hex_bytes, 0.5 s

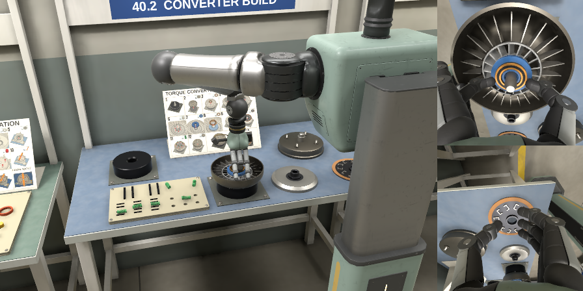R 628 704 1379, -13 99 -6, 23 -3 -97, 27, tips 0 -23 145, 23 22 146, 0 21 146, -23 22 146. L 55 743 1241, 1 100 -4, -13 4 99, 49, tips 0 35 132, 23 -101 131, 0 -32 133, -23 -88 140. Base. Camera 827, -1 47 88, 100 2 0

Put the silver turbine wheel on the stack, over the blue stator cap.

800800800800800800C938008008008008008008008008008008008007FD7F15C280080080090880081881C8007E97F18007DA8268007A67BF800800800
